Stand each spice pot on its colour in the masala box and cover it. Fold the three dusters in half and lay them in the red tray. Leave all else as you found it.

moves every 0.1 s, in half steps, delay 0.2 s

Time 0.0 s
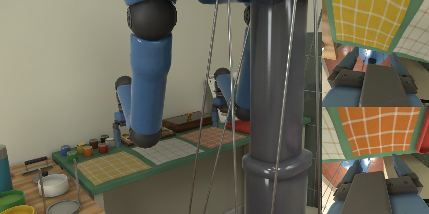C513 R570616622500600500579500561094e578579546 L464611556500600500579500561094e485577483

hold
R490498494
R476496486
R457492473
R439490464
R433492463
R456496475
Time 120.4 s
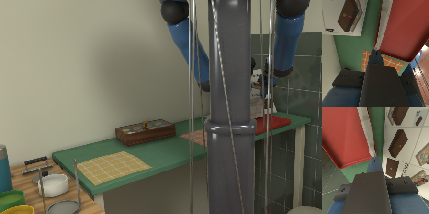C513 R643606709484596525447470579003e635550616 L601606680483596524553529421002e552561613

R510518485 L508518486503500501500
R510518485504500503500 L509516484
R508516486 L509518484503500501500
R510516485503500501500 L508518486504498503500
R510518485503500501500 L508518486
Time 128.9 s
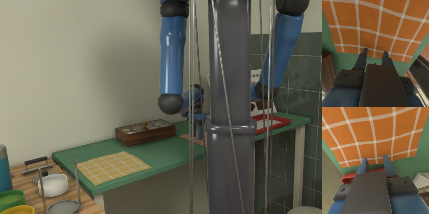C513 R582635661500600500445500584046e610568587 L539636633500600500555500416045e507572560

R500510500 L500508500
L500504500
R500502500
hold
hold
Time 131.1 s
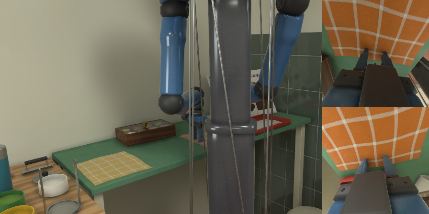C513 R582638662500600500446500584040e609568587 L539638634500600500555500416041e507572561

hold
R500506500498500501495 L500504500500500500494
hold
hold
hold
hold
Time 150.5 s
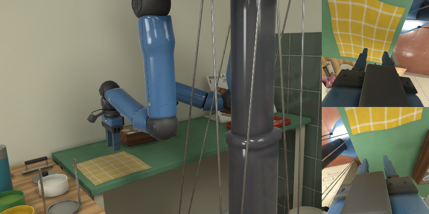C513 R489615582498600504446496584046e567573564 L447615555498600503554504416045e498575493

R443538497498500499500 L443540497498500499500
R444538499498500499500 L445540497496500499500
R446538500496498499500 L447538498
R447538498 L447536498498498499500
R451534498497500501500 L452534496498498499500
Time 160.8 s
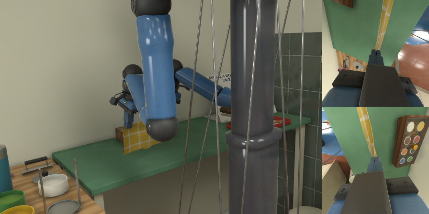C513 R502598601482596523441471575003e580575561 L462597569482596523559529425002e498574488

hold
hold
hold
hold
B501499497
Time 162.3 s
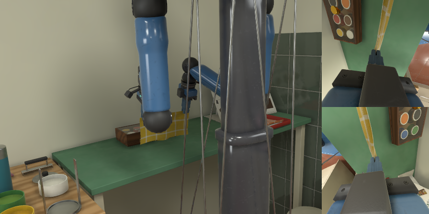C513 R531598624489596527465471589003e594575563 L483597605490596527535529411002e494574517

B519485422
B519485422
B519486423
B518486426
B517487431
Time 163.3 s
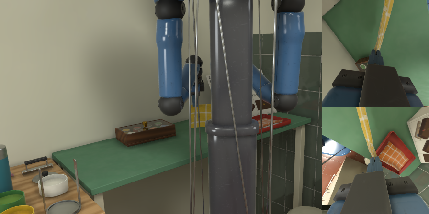C513 R596598642505596529515471594003e619575557 L545597650505596529485529406002e509574568

B506496478
B503498489
hold
hold
hold
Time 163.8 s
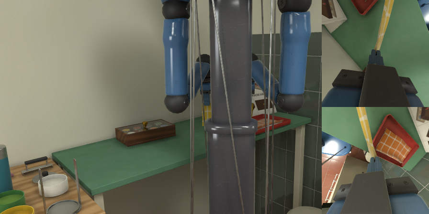C513 R605598641507596529522471593003e622575555 L555597653507596529478529407002e513574574

hold
hold
hold
hold
hold
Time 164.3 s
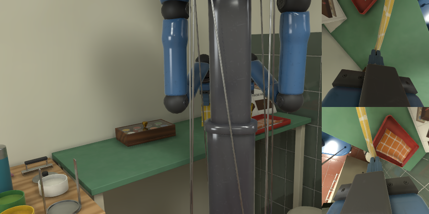C513 R605598641507596529522471593003e622575555 L555597653507596529478529407002e513574574

hold
hold
hold
hold
hold
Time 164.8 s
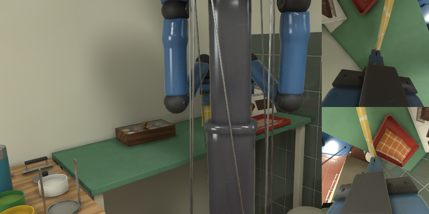C513 R605598641507596529522470593003e622575555 L555597653507596529478529407002e513574574

R501500502
R507498512500496500500 L506500503500496500500
R516496523500490500500 L512500509500490500500
R526498538500486500500 L520500514500484500500
R532500548500482500500 L526500517500482500500
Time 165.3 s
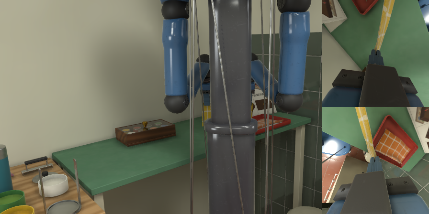C513 R606597644506596529519471594003e621575557 L556597654506596529482530406002e514574575

R533500555500480500500 L530498520500482500500
R533498555502480499500 L530498520500480500500
R532498553502480499500 L529498518500480500500
R530498552500482500500 L530498517500480500500
R530498552500482500500 L530498517500480500500
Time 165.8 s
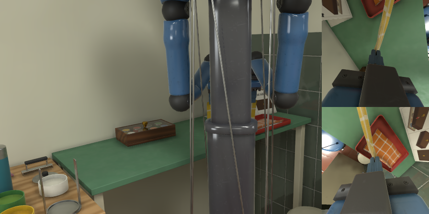C513 R615597658500596530501470596003e621574568 L564597659501596530499530404002e519575584

R531498554502480499500 L531500519500480500500
R529498555502480499500 L533500518500480500500
R527498551500480500500 L532498516500482500500
R526498550500480500500 L530498517500482500500
R523498549500480500500 L531498514500480500500
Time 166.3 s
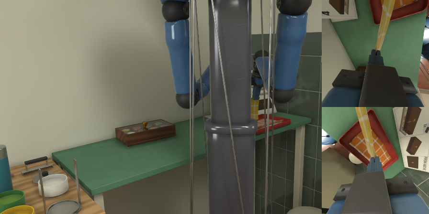C513 R623597673495596529483471594003e623570582 L573597664495596529517530406002e527573592

R522498547502482499500 L530500513500480500500
R520498546502482499500 L531500514500480500500
R522500547500482500500 L533500518500482500500
R526500550500482500500 L535500521500484500500
R530502552500484500500 L539502528499486498500
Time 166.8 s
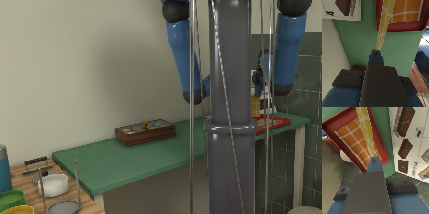C513 R629597686490596527467471590003e627565595 L582597668489595528534530411002e536571600

R532504556502486499500 L542502534501486497500
R531504558502486499500 L544504533502484499500
R530504557500484500500 L543504531500484500500
R527502551500486500500 L539504528500486500500
R523502544502488499500 L534504524500488500500
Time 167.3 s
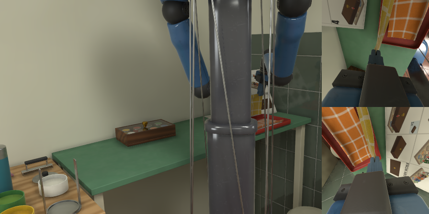C513 R638598702485596525453471584003e632555609 L593598677485596526547530417002e546566609

R518502531502490499500 L526502517502490499500
R512500521502492499500 L518500511502492499500
R505500509 L509500504
R501498502
L499500498499500498500
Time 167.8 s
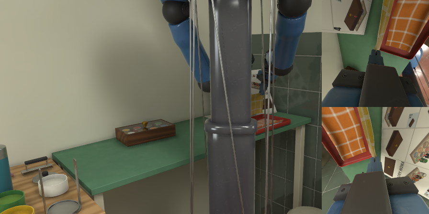C513 R642599710484595525447470579003e635548617 L600599681483595525553530421002e552561614

hold
hold
hold
hold
hold
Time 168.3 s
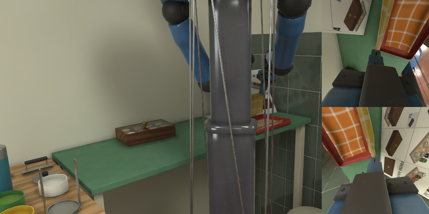C513 R642599710484595525447470579003e635548617 L599599681484596524554529421002e552561614

R501498502 L502500499
hold
hold
hold
hold
hold
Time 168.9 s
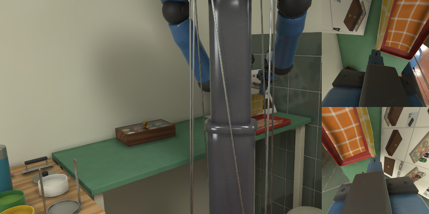C513 R642599710484595525447470579003e635548617 L600599681484596524554529421002e552561614

hold
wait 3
R501506497498498501500 L501504497
R504514495 L502510496
R506518494 L504516495501500502500
R508522493 L506522494
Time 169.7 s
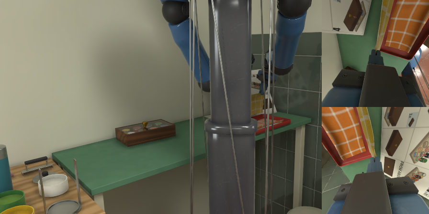C513 R642600710483596524446471579003e636547618 L600600681484596524554529421002e552562614

R508524491503500501500 L507524492
R509522488 L507522489503500501500
R511520487504500502500 L510520485504500502500
R510518485504500502500 L512518484504500502500
R511518482505500501500 L510518485504500502500
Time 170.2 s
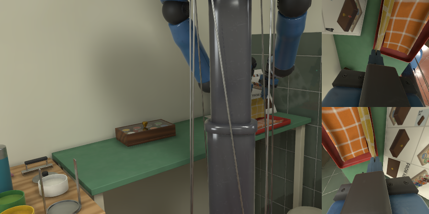C513 R645606708482595525446469579003e637550614 L602606679483595526553531421002e553562611

R512518484506500503500 L510518485505500504500
R510520485505500504500 L511520482505500504500
R510518485504500502500 L511520482505500501500
R510518485504500502500 L509518483505500501500
R510518485505500504500 L510518485504500502500
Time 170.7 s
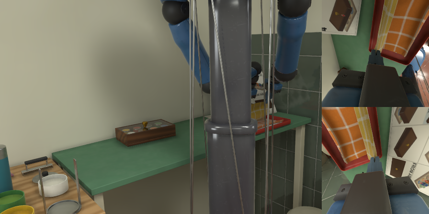C513 R648612703480593529448464577003e638555609 L605612675479593530552536422002e553563608

R511520482504500502500 L510520485504498502500
R511520482505500501500 L512518484504500502500
R511520482506500503500 L511518482505500504500
R512518484506500503500 L509518483505500504500
R510518485507500505500 L509518483506500503500
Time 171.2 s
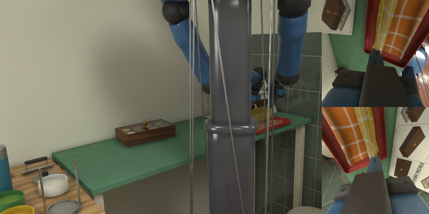C513 R651617699477591533449460576003e639559603 L608617670477591533551540424002e555563606

R510518485507500505500 L511518482507500505500
R511518482507500505500 L511518482508500507500
R511518482507500505500 L512518484507500505500
R512516484507500505500 L512518484509500504500
R511518482507500505500 L511518482507500505500
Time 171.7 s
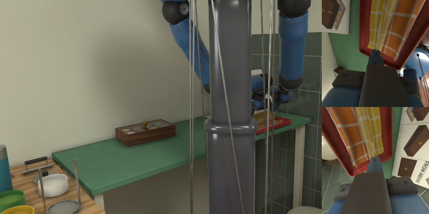C513 R654623694473588539451452573003e640562597 L611622666473588540549548427002e558562604

R511518482508500507500 L511518482507500505500
R511518482508500507500 L511516482507500505500
R512518484509500504500 L511518482507500505500
R512518484509500504500 L512518484507500505500
R511518482507500505500 L512516484507500505500
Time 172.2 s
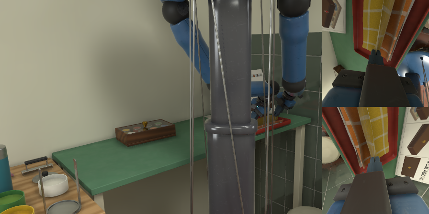C513 R657628690468583546453445569003e641564592 L614627661469583546546555431002e562561601

R511516482506500506500 L511516482507500505500
R512512484505500504500 L511512482506500503500
R512508484505500501500 L509508483504500502500
R506506487 L506506487
R504504491501502502500 L505504493501500502500
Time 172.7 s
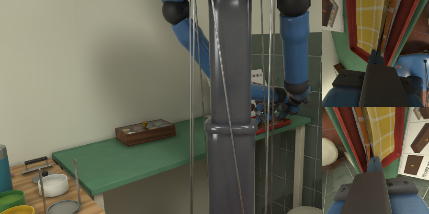C513 R660632685465579551456438565003e642566588 L617632657465579551544562435002e567558600

L502502496
hold
R500500500
hold
hold
hold
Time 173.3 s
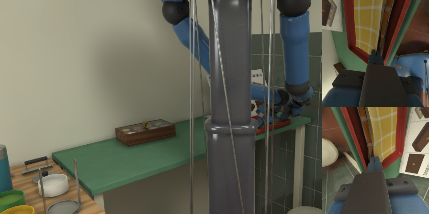C513 R661633684465578552457438565003e642566587 L618633655465578552543563435002e569557600

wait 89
R500500500500498500514 L500500500502500499514
hold
hold
L499498498
hold
hold
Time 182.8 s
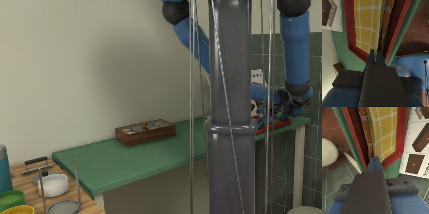C513 R661633684464578551456438565011e642566587 L618633655465578552544563436016e569557600

L500500500
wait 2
R501488495495500496500 L504490495494500497500
R506476490491502492540 L507478489487500494540
R509466488483502487540 L507466484481500488540
R509456488478500485540 L506456483478500485540
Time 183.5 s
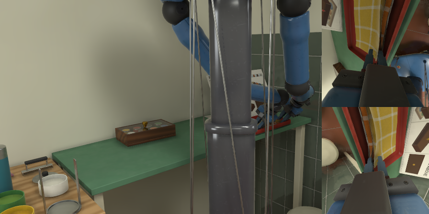C513 R661631683466580549455440566017e641567586 L619631655466580550545560434016e567558599

R506448499478500485540 L497450490479500487540
R503448510480500486530 L487448501481500488540
R502448515481500488500 L481450504481500488534
R500450516482500489500 L480450505482500489500
R500454516485500490500 L482454505485500490500
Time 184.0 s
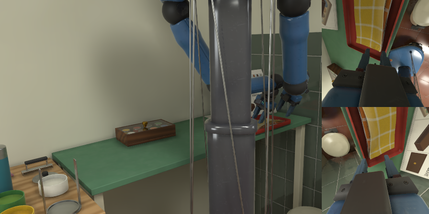C513 R663619682478592534449460576057e640564592 L618618652478592533551540424047e557564600

R501460513486500492500 L486460503486500492500
R499468510490500494500 L488472500490500494500
R499478507493500495500 L491480500494498497500
L496490500
hold
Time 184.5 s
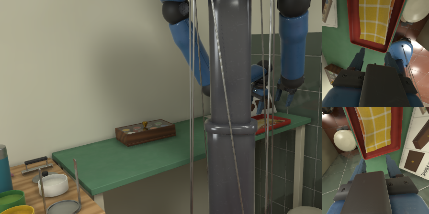C513 R663608686486597522446474580060e641560600 L614608653486597521554526420060e553565602

L501500502500500500500
hold
R499500498500500500460 L497498499500500500534
R493504495500500500460 L484500493500502500500
R483510491497500499460 L470500487499506498500
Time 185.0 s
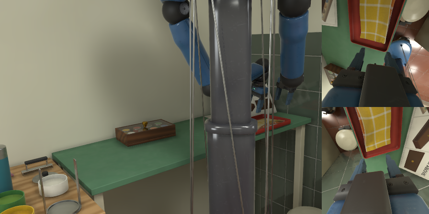C513 R663607686486597521446475580060e641559601 L614607653486597520554525420060e553565602

R474518487496500498500 L451500479497508499500
R468524484495500496460 L439500473497510499500
R464526481495500496467 L433502471496512498500
R464526481495500496500 L431502472496512498500
R465526483495500499500 L433502471497512499500
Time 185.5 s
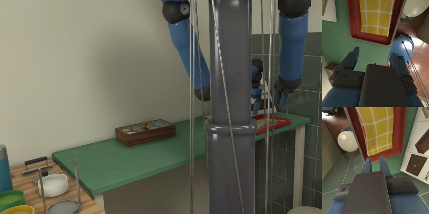C513 R657612683488598518446479581020e637562597 L602607648488597520548523416094e541571596

R465526483495500499500 L433502471497512499500
R467528482495500496500 L434502473495512499500
R467526482495500496500 L434502473495512499500
R464526481495498499500 L433502471497512499500
R465524483495500499500 L433502471497510499500
